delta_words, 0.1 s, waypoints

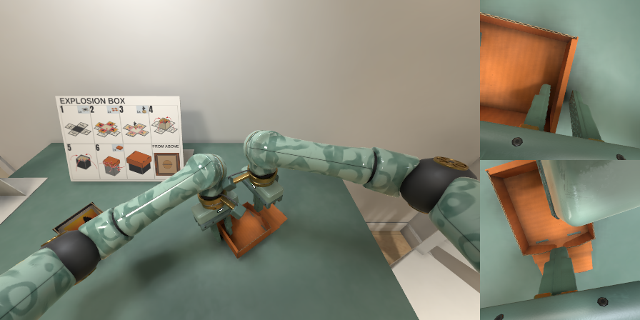R 53 454 316, 0 100 1, -57 0 82, 0. L -46 501 260, 14 97 -20, -81 0 -59, 26. Base. Camera 1326, 0 66 75, 100 0 0

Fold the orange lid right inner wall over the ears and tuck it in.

R right 38 down 1 away 25 tipaway 1 tipleft 2 open 1 L right 5 near 7 tipaway 7 tipleft 5 B500500500
